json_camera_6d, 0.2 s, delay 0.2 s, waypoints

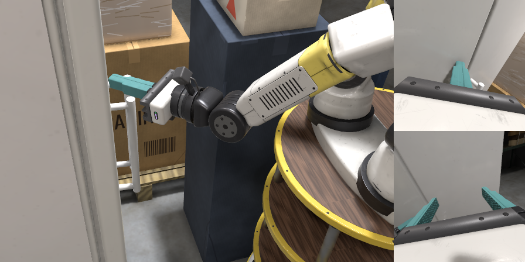R -80 -360 1025, -97 23 -2, -17 -67 72, 110. L -162 -99 937, -88 -28 39, 47 -62 63, 0. Camera 1723, 4 -74 -67
{"right": {"position": [-0.080, -0.360, 1.025], "rotation": [-0.156, -0.704, -0.692, -0.171, -0.671, 0.721], "gripper": 0.110}, "left": {"position": [-0.162, -0.099, 0.937], "rotation": [-0.066, -0.734, -0.676, 0.472, -0.620, 0.627], "gripper": 0.000}}

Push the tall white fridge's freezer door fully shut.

{"right": {"position": [-0.081, -0.360, 1.025], "rotation": [-0.155, -0.705, -0.692, -0.171, -0.671, 0.721], "gripper": 0.110}, "left": {"position": [-0.114, -0.093, 0.929], "rotation": [-0.065, -0.733, -0.678, 0.469, -0.622, 0.627], "gripper": 0.040}}
